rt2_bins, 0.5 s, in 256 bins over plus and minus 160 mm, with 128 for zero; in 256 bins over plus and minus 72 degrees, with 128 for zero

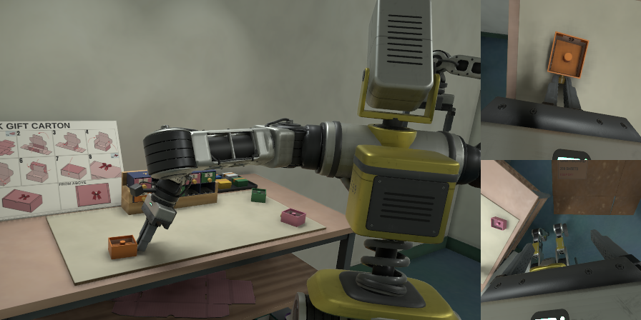R 352 -197 342, 0 0 -100, 0 -100 0, 110. L 71 560 26, -21 35 -91, 86 51 0, 12. Base. Camera -832 280 490, 97 5 -23, 7 -99 9

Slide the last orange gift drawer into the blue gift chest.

0 128 128 128 128 128 128 0 136 124 145 128 128 123 255 128 128 128
